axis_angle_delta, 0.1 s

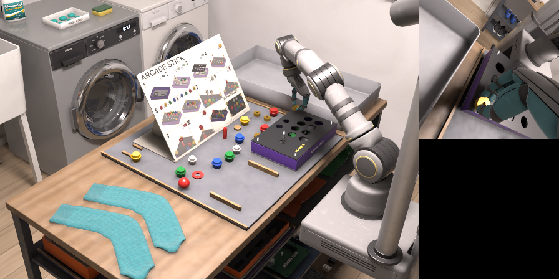R 445 -249 84, 20 -7 -98, -94 26 -22, 14, tips 12 27 104, 18 52 105, 4 54 105. Base. Camera -302 1236 1023, 50 -66 -55, -79 -61 1

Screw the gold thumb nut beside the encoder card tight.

position: 0.1 0.2 -0.2; rotation: 0.18 0.04 -0.98 6.4; gripper: 2.3; thumb: 0.1 -0.7 0.0; index: 0.0 0.7 0.0; middle: 0.0 0.6 0.0
base: 0.0 0.0 0.0
